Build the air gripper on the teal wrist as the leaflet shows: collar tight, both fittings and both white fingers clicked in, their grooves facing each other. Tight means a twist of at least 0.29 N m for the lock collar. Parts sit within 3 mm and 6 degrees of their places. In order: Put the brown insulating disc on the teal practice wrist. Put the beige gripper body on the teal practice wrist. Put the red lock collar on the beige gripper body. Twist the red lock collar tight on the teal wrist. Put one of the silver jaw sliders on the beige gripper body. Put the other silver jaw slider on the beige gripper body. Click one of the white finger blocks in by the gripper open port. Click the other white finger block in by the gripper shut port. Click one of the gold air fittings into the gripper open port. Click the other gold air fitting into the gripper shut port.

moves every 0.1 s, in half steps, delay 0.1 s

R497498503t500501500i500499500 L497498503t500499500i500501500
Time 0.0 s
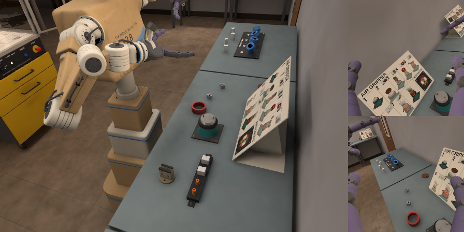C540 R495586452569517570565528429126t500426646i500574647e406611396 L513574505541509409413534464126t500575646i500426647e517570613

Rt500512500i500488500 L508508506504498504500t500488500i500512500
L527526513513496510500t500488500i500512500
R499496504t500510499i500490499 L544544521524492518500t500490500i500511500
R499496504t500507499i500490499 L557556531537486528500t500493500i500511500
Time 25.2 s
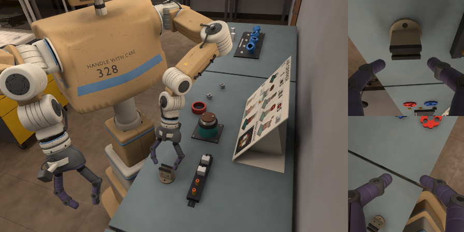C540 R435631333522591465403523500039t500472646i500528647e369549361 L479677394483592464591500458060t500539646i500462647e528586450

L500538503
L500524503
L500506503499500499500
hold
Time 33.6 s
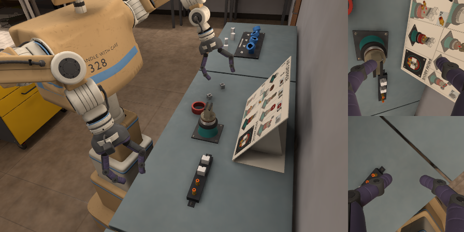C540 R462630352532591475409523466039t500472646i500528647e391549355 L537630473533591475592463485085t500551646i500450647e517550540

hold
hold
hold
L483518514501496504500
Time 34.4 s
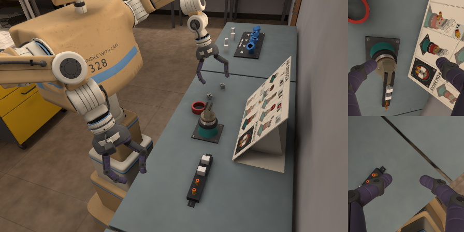C540 R462631351532591475409523466039t500472646i500528647e391549355 L530643479525595482596473492085t500551646i500450647e519556541

L449572548511480525500
L450578547514478525500e514540492
R499498501 L456582544513478524500e511546483
L463588534513480521500e513554479
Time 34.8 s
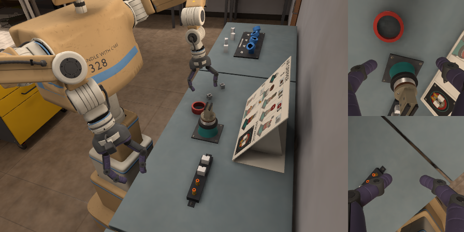C540 R462630352533591475409523466039t500472646i500528647e391549355 L520660489510599493599490506085t500551646i500450647e522564540

L475588525511484517500e511560477
L484582516508488514500e509558477
L493566507506492508500e506546480
L497536503
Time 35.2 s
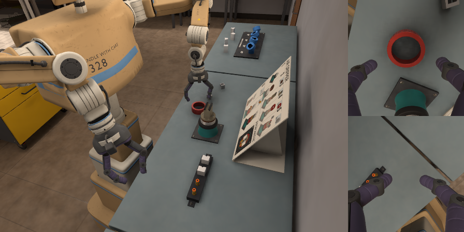C540 R462631351532591475409523466039t500472646i500528647e391549355 L516675493501600500599499514085t500551646i500450647e523573537

L497512503
hold
hold
hold
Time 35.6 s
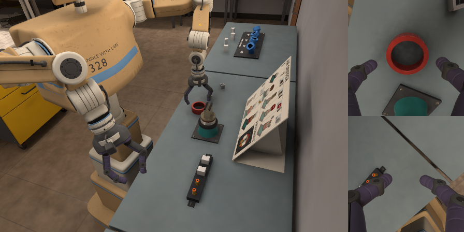C540 R462631352533591475409523466039t500472646i500528647e391549355 L516679493500600501599500515085t500551646i500450647e524577535

hold
L500496500
hold
L499496501
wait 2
L499518501
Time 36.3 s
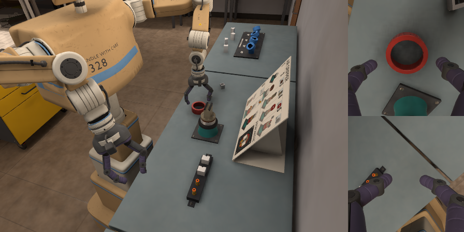C540 R462631352532591475409523466039t500472646i500528647e391549355 L516679493500600501599500515085t500551646i500450647e524577535

L501538501
L501546501500498500500
L499540501
L499522501
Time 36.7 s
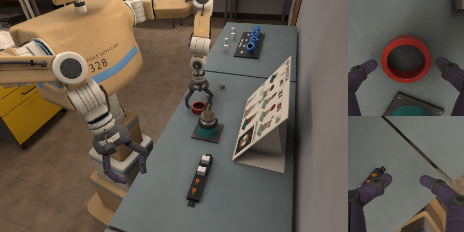C540 R462631351532591475409523466039t500472646i500528647e391549355 L517687493500600501599500516085t500551646i500450647e524583534

L499506501
hold
hold
Lt500492500i500505500
hold
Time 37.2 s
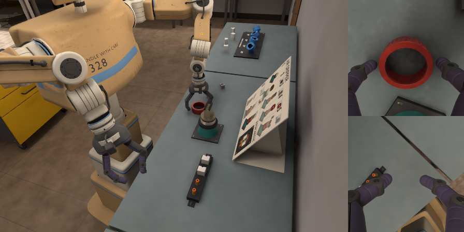C540 R462631351532591475409523466039t500472646i500528647e391549355 L517688493500600501599500516082t500550646i500451647e524584533

Li500505500
Lt500499500i500505500
Li500505500
Lt500503500i500502500
Lt500489500i500520498
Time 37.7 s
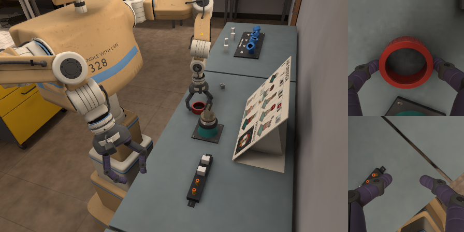C540 R462631352532591475409523466039t500472646i500528647e391549355 L517688493500600501599500516072t500545646i500457647e524584533

Lt500476497i500536492
Lt500470494i500543487
Lt500476496i500535491
L499486501499496501500t500479497i500529493
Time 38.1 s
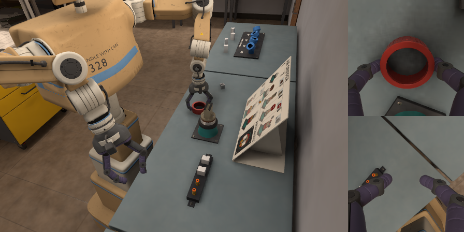C540 R462631351532591475409523466039t500472646i500528647e391549355 L517688493500600501599500516066t500543646i500461647e524584533

L499462501499490501500t500484498i500523496
L499440499500476500500t500488499i500518497
L500424494501456499500t500490499i500515498
L500420486500442500500t500491499i500514498e497452500
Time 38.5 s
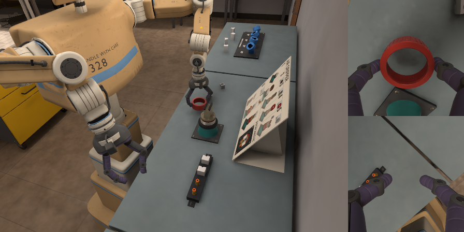C540 R462631352532591475409523466039t500472646i500528647e391549355 L517680492500600500596500528067t500544646i500460647e524580536

L503424480500436500500i500513498
L503430477500434500500i500514498
L503436475501432501500t500489499i500515498
L504442470501432501500i500516498
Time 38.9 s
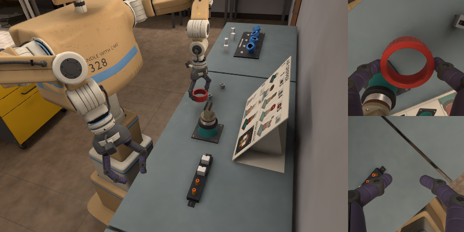C540 R462631351532591475409523466039t500472646i500528647e391549355 L518665488500600500573500568067t500544646i500460647e523571536

L504446467500434500500e490464470
L504448465500434500500e486458463
L504450462500434500500e486462463
L504454459500434500500e485466462
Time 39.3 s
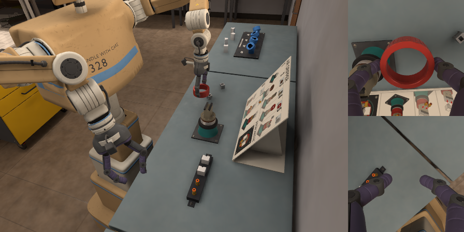C540 R462631352532591475409523466039t500472646i500528647e391549355 L519654480500600500532500595067t500544646i500460647e521564530

L504456456500434500500e483472458
L506460452500434500500e480472455
L507462448500432500500e477474449
L510466442499432499500e477486443
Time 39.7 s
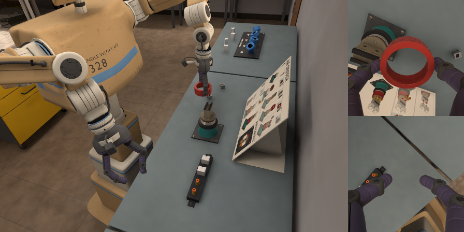C540 R462631351532591475409523466039t500472646i500528647e391549355 L520646470500600500485500599067t500544646i500460647e518557522

L510472434499432499500e473492433
L509490435500436500500e472502429
L509512441499444499500e477520435
L506530458499458499500e487534450
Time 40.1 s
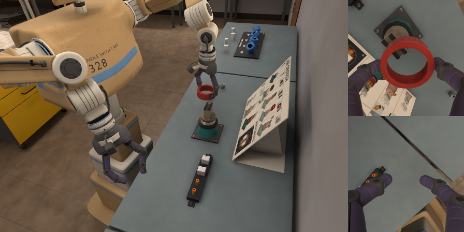C540 R462631351533591475409523466039t500472646i500528647e391549355 L522642457499600501441499581067t500544646i500460647e512554509

L501538482499476499500e497534472
L500530500499490499500
L499514504
hold
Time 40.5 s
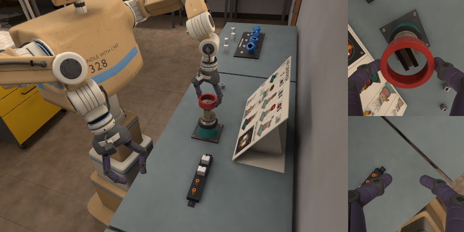C540 R462631351532591475409523466039t500472646i500528647e391549355 L523649452500600500429500570067t500544646i500460647e511561503

hold
hold
hold
L500498506
L500498508
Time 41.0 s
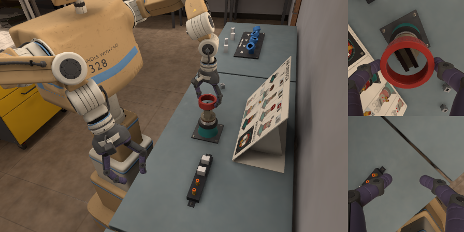C540 R462631351533591475409523466039t500472646i500528647e391549355 L523649452500600500429500571067t500544646i500460647e511561503

hold
hold
hold
L501512501499498501500
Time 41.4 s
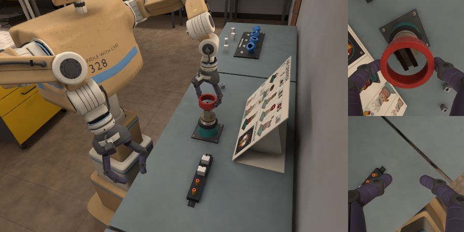C540 R462631351532591475409523466039t500472646i500528647e391549355 L523649453500600500429500571067t500544646i500460647e511561503

L503526503
L503532503499500501500
L500532503
L499528504
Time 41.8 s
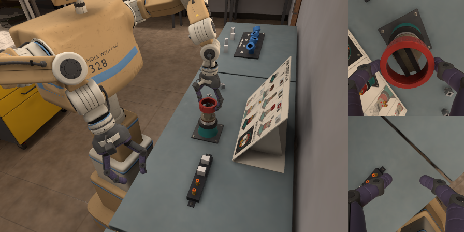C540 R462631351532591475409523466039t500472646i500528647e391549355 L524655452499600499429500570067t500544646i500460647e512564503

L499526504
L499528504
L500530503
L500528503
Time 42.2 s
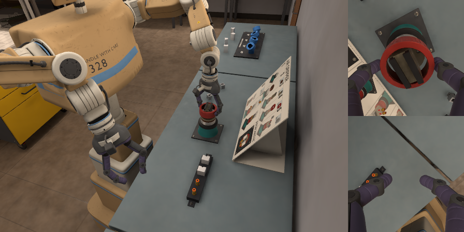C540 R462631351533591475409523466039t500472646i500528647e391549355 L524661453499600500429500570067t500544646i500460647e513568502

L497524503
L497522503
L499520504
L499512504
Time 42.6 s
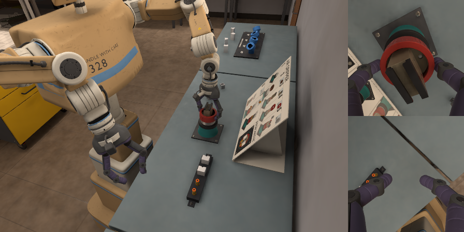C540 R462631351533591475409523466039t500472646i500528647e391549355 L524668452499600499429500570067t500544646i500460647e513573501

hold
hold
L497500503500536500500
L497500503500576500500t500490499i500514498e489484486
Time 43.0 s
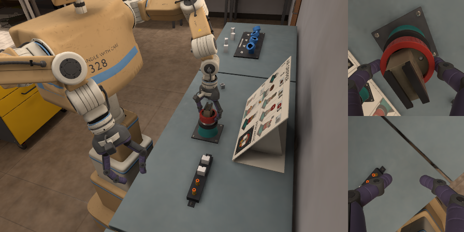C540 R462631351533591475409523466039t500472646i500528647e391549355 L524668452499600499431500572067t500544646i500460647e513574501

L497500503500604500500
L497500503500620500500e494496492
L496500504500626500500
L496500504499626501500e497504494
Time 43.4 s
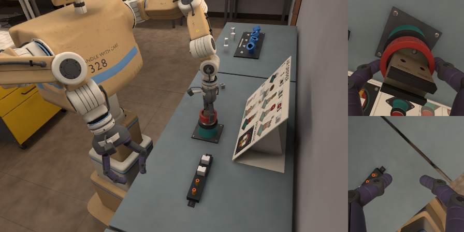C540 R462631351533591475409523466039t500472646i500528647e391549355 L524668452499600500499500600067t500544646i500460646e512571499

L496500504500626500500e499506496
L496500504500622500500e499506496
L496500504500624500500e497502494
L497500506500626500500e496502493
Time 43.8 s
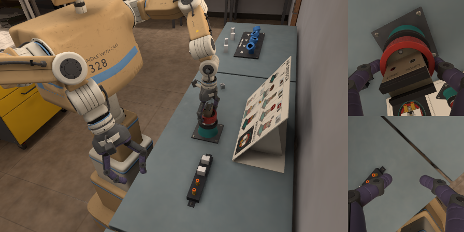C540 R462631351533591475409523466039t500472646i500528647e391549355 L523668452499600501584500555067t500544646i500460646e511570499

L497500506500628500500e500500500
L497500506500628500500e501504501
L499500507500626500500
L499500507500622500500e501502501
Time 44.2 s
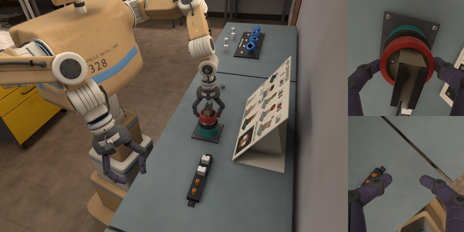C540 R462631351532591475409523466039t500472646i500528647e391549355 L523668453500600501598500478067t500544646i500460646e512570499

L499500507500622500500e503506503
L500500506500624500500t500491500i500513499e501502501
L500500506500626500500e500500500
L500500506500624500500e500508497
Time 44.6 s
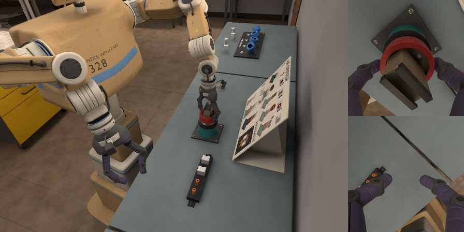C540 R462631351533591475409523466039t500472646i500528647e391549355 L523668453501600500534500406067t500544646i500460646e512570500

L501500504500622500500t500490499i500515498e501510499
L501500504499624499500t500488499i500516498
L501500504497626500500e500500500
L500500503500622500500t500489499i500515498e500508497
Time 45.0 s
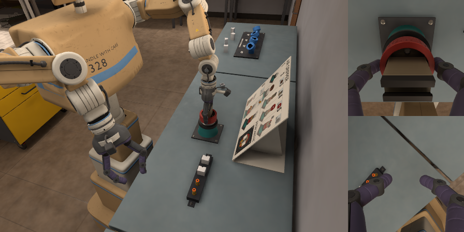C540 R462631351533591475409523466039t500472646i500528647e391549355 L524669453501600499457500410067t500544646i500460646e512570500

L501500501500610500500t500490499
L500500503500594500500i500514498
L500500503500558500500
Li500513499
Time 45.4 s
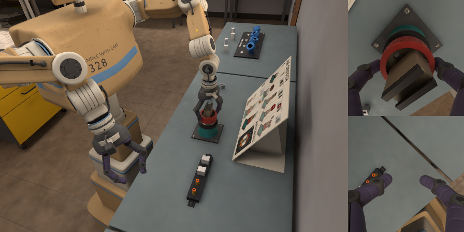C540 R462631351533591475409523466039t500472646i500528647e391549355 L524669453500600499408500461067t500544646i500460646e512569500

L500498503499504501500
hold
hold
Lt500493500i500510499
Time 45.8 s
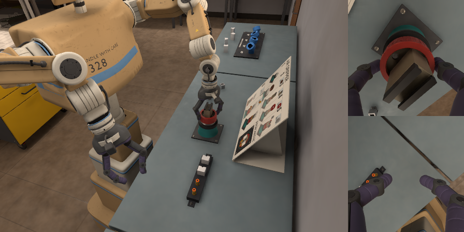C540 R462631351532591475409523466039t500472646i500528647e391549355 L524669453500600499406499466067t500544646i500460646e511568500

Lt500498500i500503500
Lt500501500i500499500
Lt500503500i500497500
L499500504t500504500i500495500
Li500496500
Lt500501500i500496500
Lt500499500
L497496503500494500500
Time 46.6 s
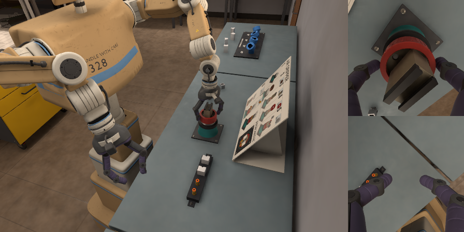C540 R462631351532591475409523466039t500472646i500528647e391549355 L524669453499600499406499465078t500549646i500455646e512568500

L497498503500462500500
L499498504500426500500
L499498504500398500500
L496498504500384500500
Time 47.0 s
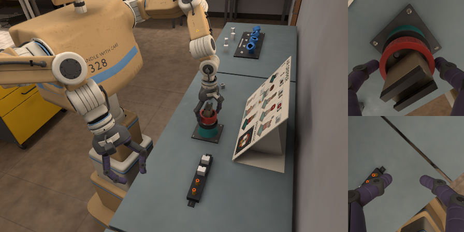C540 R462631351533591475409523466039t500472646i500528647e391549355 L524669453500600499424499435078t500548646i500453646e513571501

L496498504500378500500
L496498504503376500500
L497498503501378501500
L496498501500378500500
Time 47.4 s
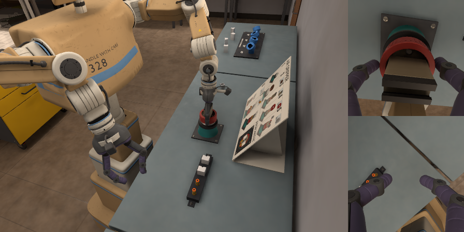C540 R462631351532591475409523466039t500472646i500528647e391549355 L524669453500600500502500400078t500548646i500453646e514576502

L497498503500376500500e500516497
L497498503500376500500e496502493
L499496501500376500500
L499496501501374501500e496504490
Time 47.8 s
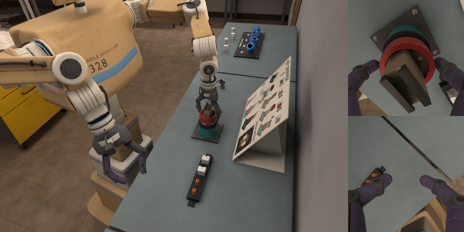C540 R462630351533591475409523466039t500472646i500528647e391549355 L523669453500600500579500439078t500548646i500453646e514578502

L497500503501376501500e496500490
L500498503500376500500e496492493
L500496503500378500500
L499496504500378500500e499502496
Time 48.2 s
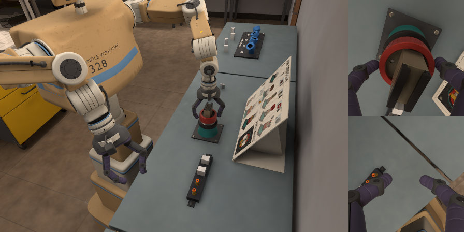C540 R462631351532591475409523466039t500472646i500528647e391549355 L523669453500600500599500513078t500548646i500453646e514578501

L499498504500374500500e497502497
L500496503500376500500e499498496
L499498504500376500500e500506497
L499498504500376500500e500504497
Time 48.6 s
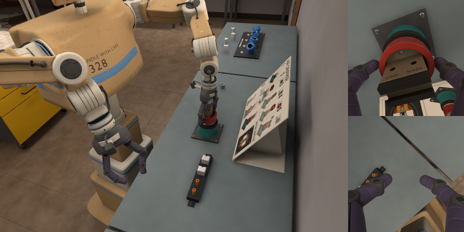C540 R462631351532591475409523466039t500472646i500528647e391549355 L524669453500600500542500591078t500548646i500453646e514578502

L499500504500376500500e499502496
L500496503500380500500
L499496504500386500500e500502497
L499498504500404500500
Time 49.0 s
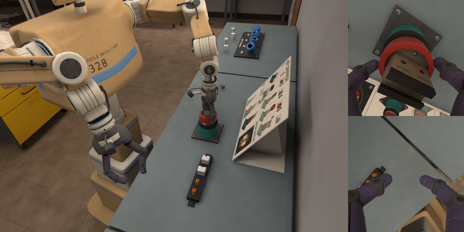C540 R462631351533591475409523466039t500472646i500528647e391549355 L524669453500600500457500590078t500548646i500453646e514579502

L499498504500444500500
hold
L499498504500496500500
hold
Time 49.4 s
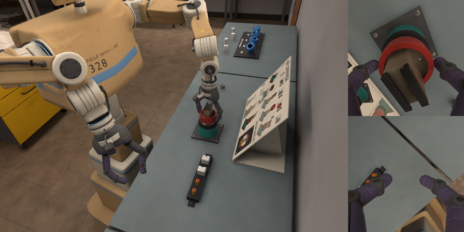C540 R462631351532591475409523466039t500472646i500528647e391549355 L524669453500600500429500570078t500548646i500453646e514580502

Lt500495500i500505500
hold
Lt500496500i500505500
Lt500497500i500505500
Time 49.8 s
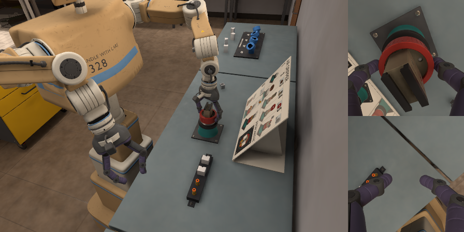C540 R462631351532591475409523466039t500472646i500528647e391549355 L524669453500600500429500570068t500543646i500458647e514580502

Lt500487499i500520498
Lt500476496i500534492
L497498503500506500500t500475495i500537490
L497498503500538500500t500480496i500530493e497490492
L497498503500574500500t500485498i500523496
L499496504500602500500t500489499i500517498
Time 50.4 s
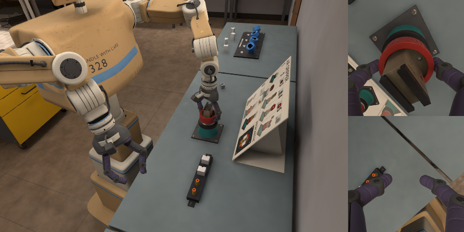C540 R462631351532591475409523466039t500472646i500528647e391549355 L524669453500600500450500587066t500542646i500459646e514578501

L499496504499614501500t500492500i500513499e494474494
L499498504499622501500t500493500i500511499
L499498504499624499500
L499498504499626499500t500491499i500514498
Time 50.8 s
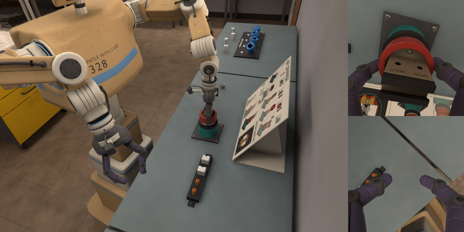C540 R462631351532591475409523466039t500472646i500528647e390550355 L524669453499600500521500598068t500543646i500459647e513574501

L499498504500624500500t500490499i500516498e494492492
L499498504500624500500
L499498504500626500500e499502496
L499498504500624500500i500515498e500508497
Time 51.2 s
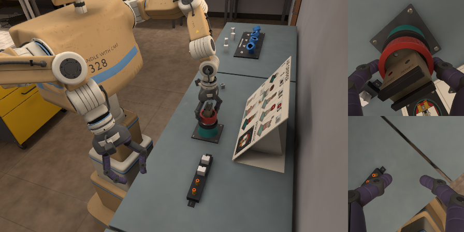C540 R462631351533591475409523466039t500472646i500528647e391549355 L523669453500600500594500533067t500543646i500459647e512570499

L499498504499622501500e500510497
L499498504499624501500
L499498504499622499500e497498497
L499496504499622499500e497508494
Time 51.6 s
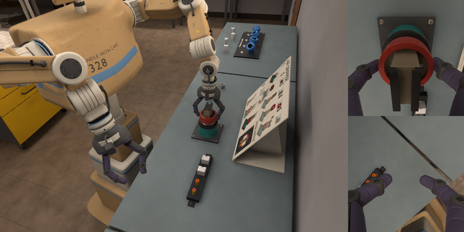C540 R462631351533591475409523466039t500472646i500528647e391549355 L524669453499600500591501458067t500542646i500459647e512570500

L499498504500624500500t500491499i500514498e500510497
L500498503500622500500e499506496
L500496503500626500500e497504494
L500496503499626501500
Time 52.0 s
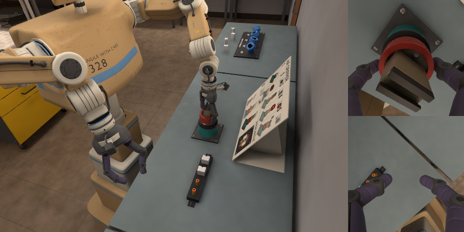C540 R462631351532591475409523466039t500472646i500528647e391549355 L524669453500600500513500401067t500543646i500459647e512571500

L499498504499626501500e499500499
L497498503499626499500e499508496
L497498503499622499500e499506496
L500496503500612500500
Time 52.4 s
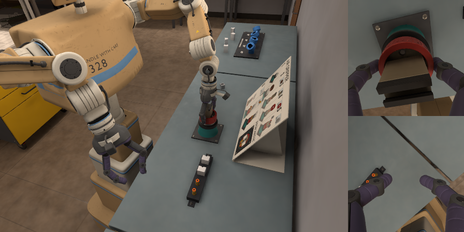C540 R462630351533591475409523466039t500472646i500528647e391549355 L524669453500600500431500428067t500542646i500458646e512571500

L499496504500596500500e493496490
L497496503500556500500
L499496504499520501500
hold
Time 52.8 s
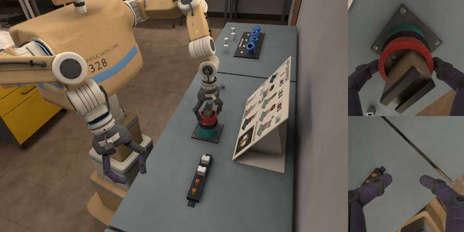C540 R462631351533591475409523466039t500472646i500528647e391549355 L524669453500600500406500465067t500542646i500458646e511570499

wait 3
L497496503
hold
hold
Lt500496500i500507500
Lt500501500i500501500
Lt500502500i500498500
Lt500504500i500496500
Lt500504500
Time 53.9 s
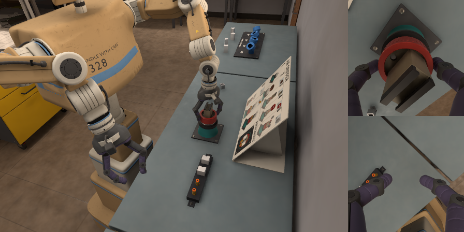C540 R462631351533591475409523466039t500472646i500528647e391549355 L523669453499600500406499465071t500544646i500456647e511569499

hold
hold
Li500499500
L499498504500480500500
L499498504500444500500
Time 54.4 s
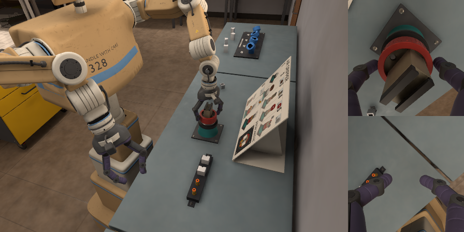C540 R462631351532591475409523466039t500472646i500528647e391549355 L523669453499600500406499465077t500548646i500454647e511569499

L500498503500412500500
L500498503501388499500
L499496504501380499500
L497496503500378500500
